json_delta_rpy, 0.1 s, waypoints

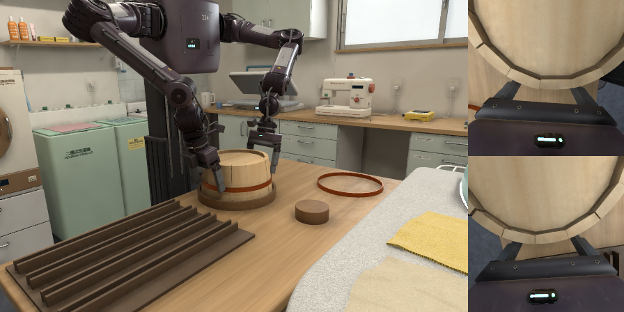R 413 -253 71, 2 26 -96, 100 -9 0, 101. L 434 -25 71, -3 -25 -97, -100 8 1, 101. Base. Camera 1082 -892 401, -64 72 -26, 75 66 -3

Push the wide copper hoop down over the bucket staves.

{"right": {"position": {"x": 1.4, "y": 6.6, "z": -8.0}, "rotation": {"roll": 0.4, "pitch": -0.2, "yaw": 0.0}, "grip": 0.91}, "left": {"position": {"x": -0.2, "y": -6.4, "z": -7.8}, "rotation": {"roll": -0.3, "pitch": -0.2, "yaw": -0.1}, "grip": 0.91}, "base": {"forward": 0.0, "left": 0.1, "turn_left": 0.0}}
